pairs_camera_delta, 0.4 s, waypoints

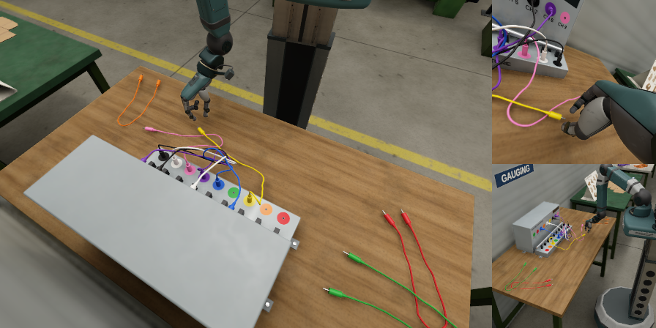R -157 -163 795, 9 69 72, -92 32 -20, 12, tips 15 28 124, 15 66 125, 6 44 74. Camera 1447, -1 -55 -83

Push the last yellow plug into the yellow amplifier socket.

position x=-1 y=+3 z=+1 rotation rx=+0.4 ry=-0.9 rz=-0.6 grip=-1 thumb thumb_x=+0 thumb_y=+0 thumb_z=+0 index index_x=+0 index_y=-1 index_z=+0 middle middle_x=+0 middle_y=+0 middle_z=+0
